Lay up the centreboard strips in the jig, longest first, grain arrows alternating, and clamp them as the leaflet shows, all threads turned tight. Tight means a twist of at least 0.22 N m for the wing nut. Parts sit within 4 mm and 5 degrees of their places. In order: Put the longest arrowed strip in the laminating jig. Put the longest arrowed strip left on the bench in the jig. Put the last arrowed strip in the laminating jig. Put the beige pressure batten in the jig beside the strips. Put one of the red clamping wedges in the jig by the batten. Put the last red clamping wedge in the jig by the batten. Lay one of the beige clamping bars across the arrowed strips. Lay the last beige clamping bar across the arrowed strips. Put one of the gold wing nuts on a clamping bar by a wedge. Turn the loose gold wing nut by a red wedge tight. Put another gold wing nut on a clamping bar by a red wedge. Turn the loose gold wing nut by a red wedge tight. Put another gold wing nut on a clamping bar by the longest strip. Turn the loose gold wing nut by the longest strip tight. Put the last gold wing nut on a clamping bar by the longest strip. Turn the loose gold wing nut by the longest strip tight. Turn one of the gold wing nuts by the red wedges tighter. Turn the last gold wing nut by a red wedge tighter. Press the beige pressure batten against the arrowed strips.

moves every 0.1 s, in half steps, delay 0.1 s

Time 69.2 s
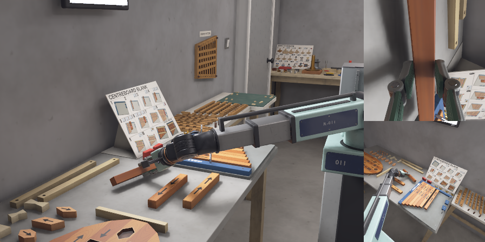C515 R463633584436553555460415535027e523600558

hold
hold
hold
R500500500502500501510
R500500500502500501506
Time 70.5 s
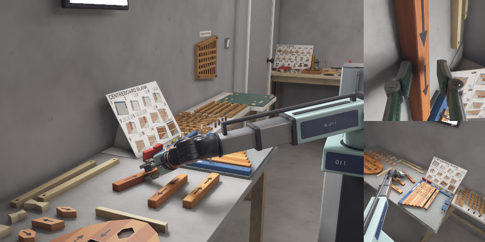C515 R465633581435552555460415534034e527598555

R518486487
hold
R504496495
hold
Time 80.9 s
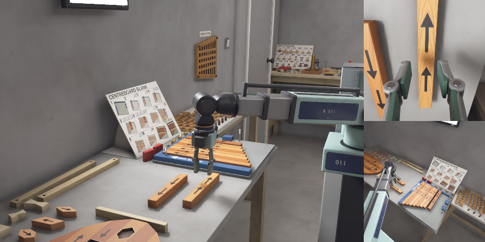C515 R514625559500600501591500459035e539569563

hold
hold
hold
hold
R500518500
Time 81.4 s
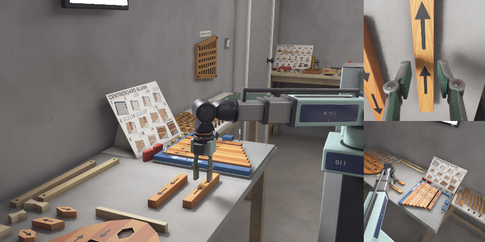C515 R514627557500600500590500457035e538572562

R500534500
R500546500
R500546500
R500532500
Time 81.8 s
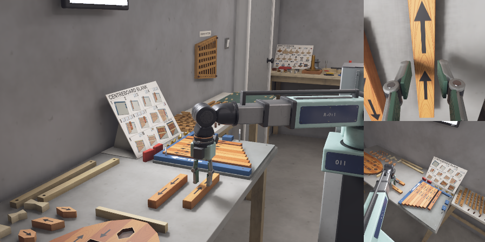C515 R514633557500600500590500457035e538577562

hold
hold
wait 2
R500500500500500500483
hold
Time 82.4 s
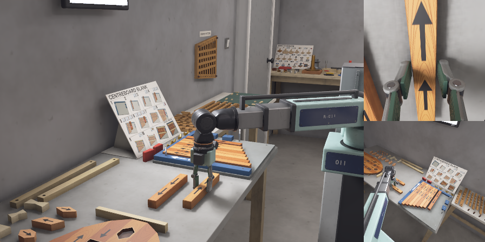C515 R514636557500600500590500457035e538579562

hold
hold
hold
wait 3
R500474503
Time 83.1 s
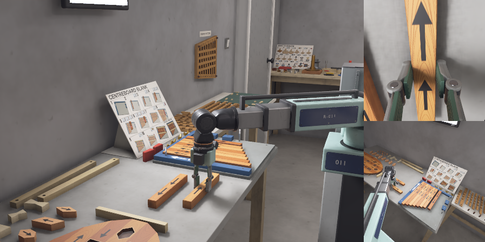C515 R514636557500600500590500457029e538579562

R502446510500498500500
R506412533500488500500
R511396566498478499500
R518400602498464499500
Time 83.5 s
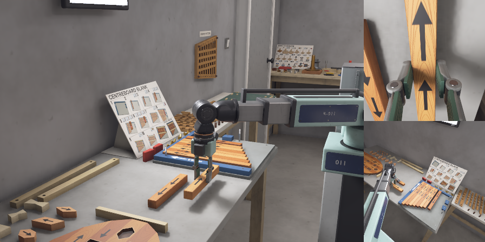C515 R515624562500600500593500462029e539569567

R524420633500454500500
R528444651500446500500
R529464662503444500500
R529478665503442500500
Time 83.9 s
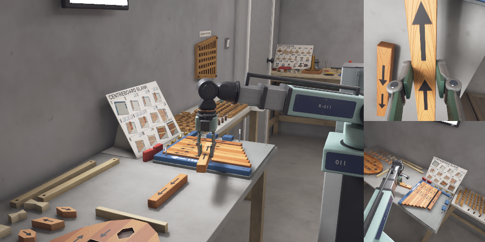C515 R519612586500600499600500490029e544559587

R531488666503442500500
R529496668501442498500
R529500668501442498500
R528500669503442500500
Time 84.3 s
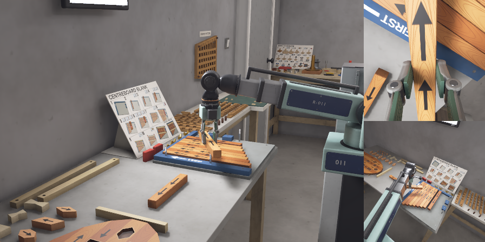C515 R524611614500600499597500524029e548558610

R531500669502442501500
R531502669502440501500
R528504669502440501500
R528508669503440500500
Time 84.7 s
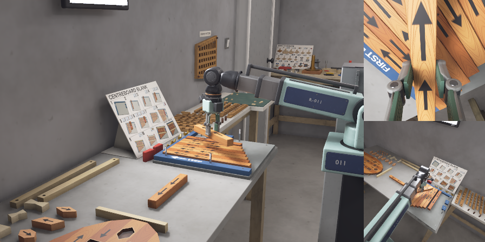C515 R529611643499600499583501556029e552558634

R528514669503442500500
R528528666501442498500
R527542661501444498500
R524568643503450500500
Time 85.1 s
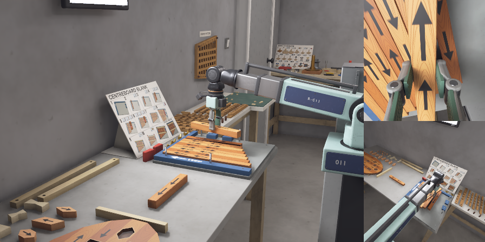C515 R533615671500600499559501581029e554561658

R520588619503460500500
R513592577503474500500
R506582538
R496554505
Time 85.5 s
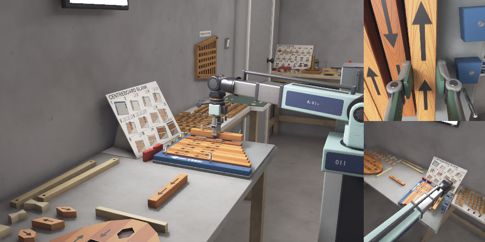C515 R536629686500600500543500590029e556573671

R489528488500498500500
R485510483
R484504482
hold
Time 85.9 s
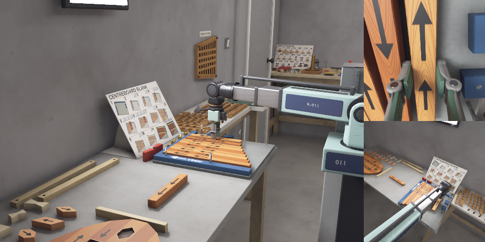C515 R534633684500600500542500591029e554576669

hold
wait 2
R498500499500500500510
R498500499500500500506
hold
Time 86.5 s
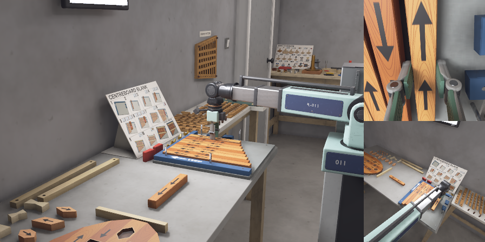C515 R533633683500600500543500590029e553576669

hold
hold
hold
R500488500
R500466500
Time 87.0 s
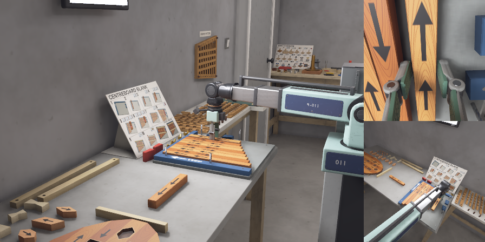C515 R533633683500600500543500590035e553576668

R494440482500508500500
R481422447500520500500
R464426407500532500500
R452446374500544500500
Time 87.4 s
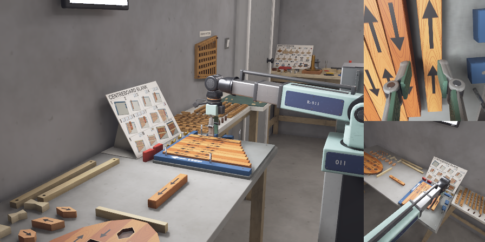C515 R531621676500600500551500586035e551566662

R445470355500550500500
R444488347498554499500
R442494346498554499500
R441498347499554502500
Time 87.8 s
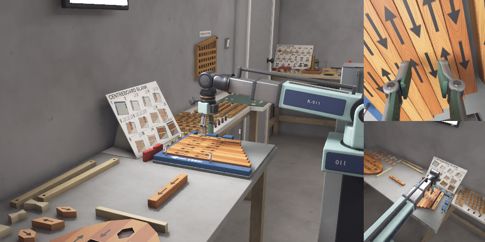C515 R521617651500600500574499567035e544563641

R441500347499554502500
R441500347499554502500
R441500347499554502500
R441500347499554502500
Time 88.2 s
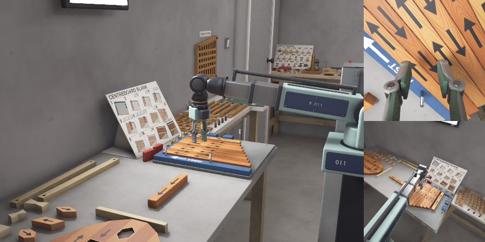C515 R511617625500600501591500540035e535563619

R442500346497554500500
R441500347497556500500
R441502347498556499500
R441504347500554500500
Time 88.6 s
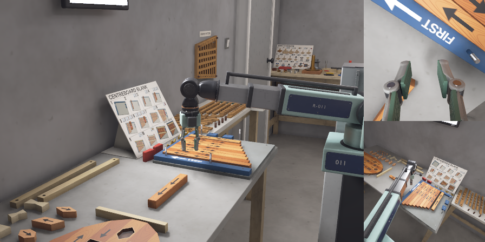C515 R501617599500600500600500509035e526563597

R441508347499554502500
R441510347499554502500
R443518351499554502500
R446530356497550500500
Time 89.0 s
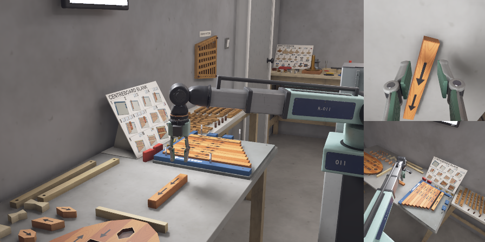C515 R491619573500600501597500478035e516564575

R454540381497542500500
R468546415497530500500
R482540452500518500500
R492526478
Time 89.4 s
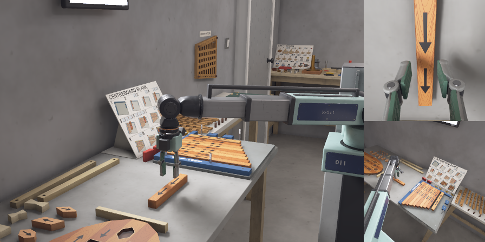C515 R485626556500600500591500458035e510570561

R498510493
hold
hold
R500518500
R500534500
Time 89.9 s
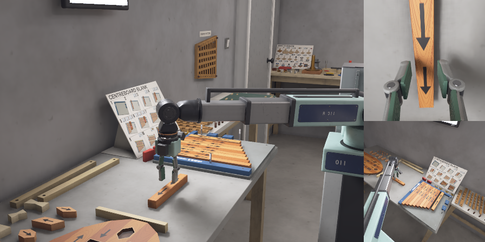C515 R485627555500600500590500457035e509572560

R500546500
R500544500
R500530500
R500516500
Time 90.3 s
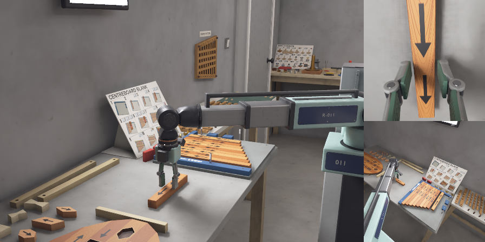C515 R485635555500600500590500457035e509578560

hold
hold
hold
R500500500500500500484
hold
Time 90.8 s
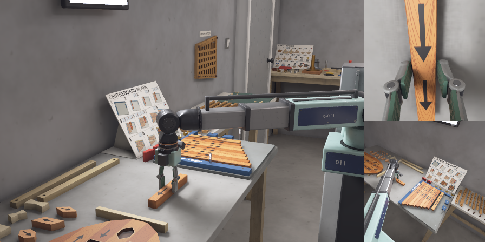C515 R485636555500600500590500457035e509579560

hold
hold
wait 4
R500476503
R502450510500498500500
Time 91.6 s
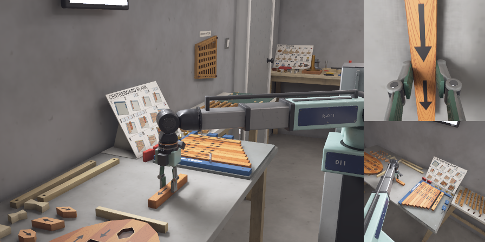C515 R485636555500600500590500457029e509578560

R514420537500488500500
R526406567500478500500
R541412602500468500500
R551430625500460500500
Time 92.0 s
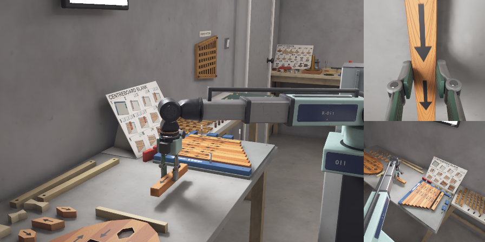C515 R488621565500600500594500467029e513566568

R558452642500454500500
R560470649500450500500
R560482651500450500500
R559490653501450498500
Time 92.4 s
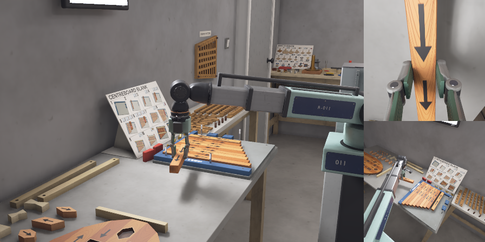C515 R498614590500600499600500495029e523560590

R559496653503450500500
R561498654503450500500
R561500654502450501500
R561500654500450500500
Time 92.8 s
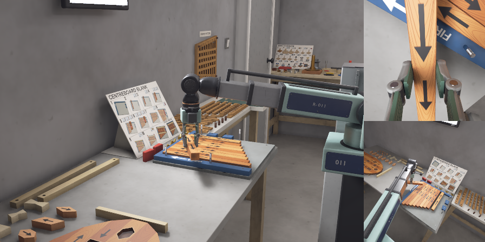C515 R507614612500600500598500520029e533560612

R559500653501448498500
R559500653503448500500
R559500653503448500500
R561500654503450500500
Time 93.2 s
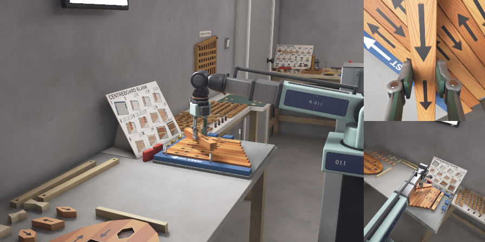C515 R517614639500600499587501549029e542560634

R561502654501450498500
R561506654501450498500
R559512653500450500500
R558520652502450501500
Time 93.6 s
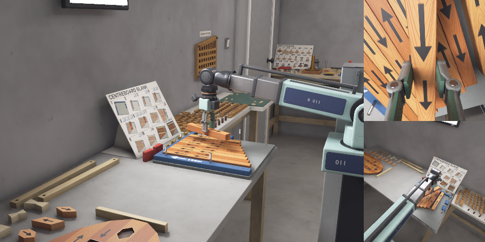C515 R527614665500600499569501572029e550561656

R555534642502452501500
R551548628503458500500
R537558591501470498500
R521562553501482498500
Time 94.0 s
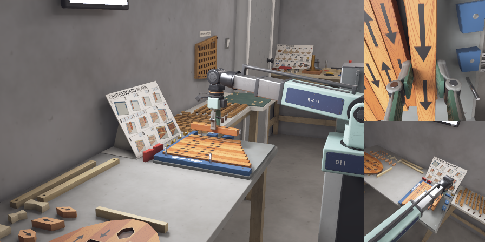C515 R536621689499600499548501588029e557567675

R508552525
R506542512
R502532507
R500528503
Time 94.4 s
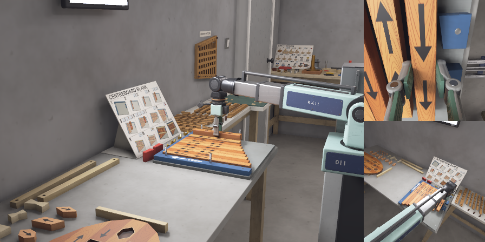C515 R538629694500600500543500590029e558574678

R495518493
R488510486
R485504480
R484502482
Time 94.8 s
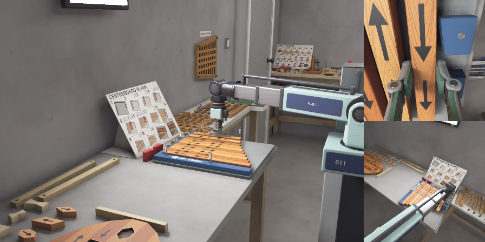C515 R537633692500600500543500590029e556576676

R490502487
hold
hold
hold
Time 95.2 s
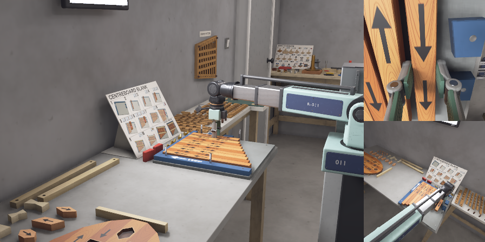C515 R536633691500600500543500590029e555576675

R498502499500500500510
R498502499500500500507
hold
hold
R500496500
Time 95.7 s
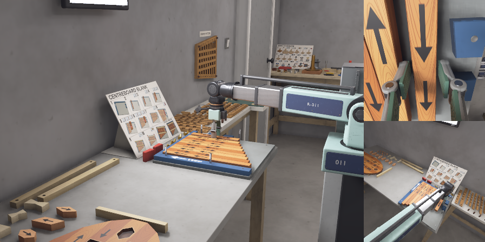C515 R536633690500600500543500590036e555576675

R500478500
R503460505
R514460527
R527472553
